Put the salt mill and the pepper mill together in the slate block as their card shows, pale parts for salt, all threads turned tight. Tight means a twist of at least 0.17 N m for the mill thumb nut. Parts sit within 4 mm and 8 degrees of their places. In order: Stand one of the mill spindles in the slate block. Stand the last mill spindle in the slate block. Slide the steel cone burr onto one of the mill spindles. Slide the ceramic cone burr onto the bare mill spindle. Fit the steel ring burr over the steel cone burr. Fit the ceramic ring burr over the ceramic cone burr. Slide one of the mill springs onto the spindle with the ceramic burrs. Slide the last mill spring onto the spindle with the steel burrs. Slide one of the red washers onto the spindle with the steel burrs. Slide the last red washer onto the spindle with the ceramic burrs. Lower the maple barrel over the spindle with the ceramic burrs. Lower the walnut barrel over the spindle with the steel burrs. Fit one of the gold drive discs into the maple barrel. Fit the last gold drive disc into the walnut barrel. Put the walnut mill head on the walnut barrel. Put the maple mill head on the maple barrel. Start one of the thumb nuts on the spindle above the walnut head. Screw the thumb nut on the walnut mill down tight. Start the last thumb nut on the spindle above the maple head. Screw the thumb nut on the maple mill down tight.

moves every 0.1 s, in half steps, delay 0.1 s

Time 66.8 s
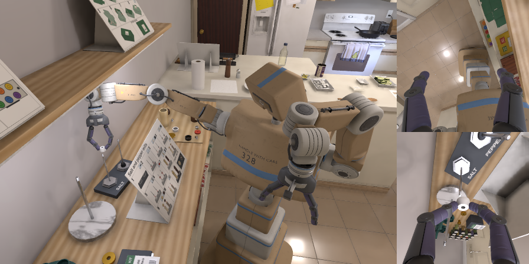C534 R390659461508593465598499520017t500484646i500517646e453608493 L561635361500600500416500555126t500575646i500426647e609577396

hold
hold
hold
hold
R506496502
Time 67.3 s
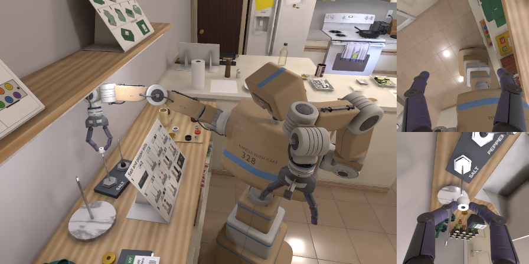C534 R390659461507593464598500520017t500484646i500517646e453609492 L561635361500600500416500555126t500575646i500426647e609577396

hold
R507496503
hold
hold
hold
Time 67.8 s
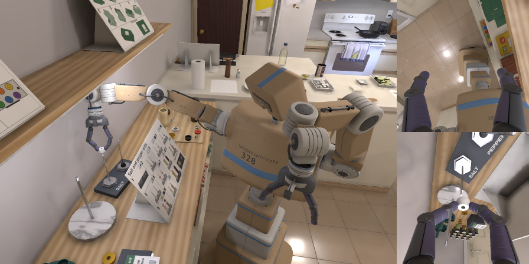C534 R390659461507593464598500520017t500484646i500517646e453608492 L561635361500600500416500555126t500575646i500426647e609577396

R501508503
R498520504
R498530504
R504532502
R506544502
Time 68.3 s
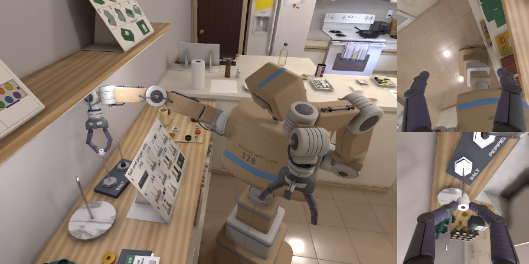C534 R389663462507593464598500520017t500484646i500517646e452610492 L561635361500600500416500555126t500575646i500426647e609577396

R506554502
R506568502
R504578500
R504584502
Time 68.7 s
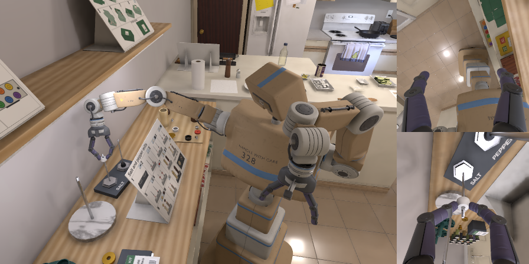C534 R389675462507593464598500520017t500484646i500517646e451612495 L561635361500600500416500555126t500575646i500426647e609577396

R504584502
R506584502
R506580502
R504564502
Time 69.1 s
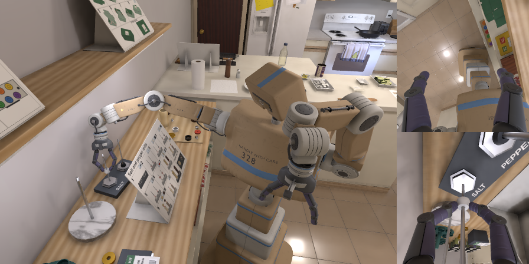C534 R389693462508593465598499520017t500484646i500517646e449619496 L561635361500600500416500555126t500575646i500426647e609577396

R504550502
R504534500
R504522502
R504510502
